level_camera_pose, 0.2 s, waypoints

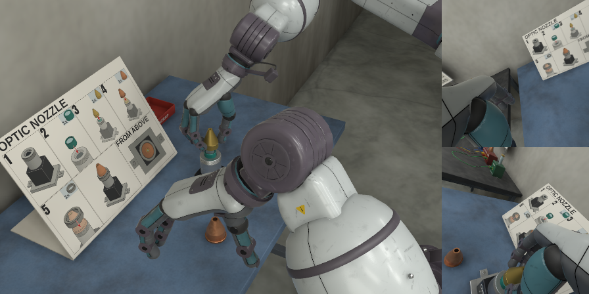R -43 708 946, 1 100 0, -95 1 -30, 26, tips 22 33 153, 34 80 154, 9 79 154. L -42 578 503, 0 100 0, 97 0 -24, 119, tips 21 14 152, 30 -130 154, 6 -130 154. Base. Camera 1674, -2 61 79, 100 3 0
R489677487501600500405501470026t500500500i500500500m500500500 L490644376500600500597500476119t500500500i500500500m500500500 B500500500

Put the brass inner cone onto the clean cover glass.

R489679486500600500405500470012t501514497i499495499m500493497
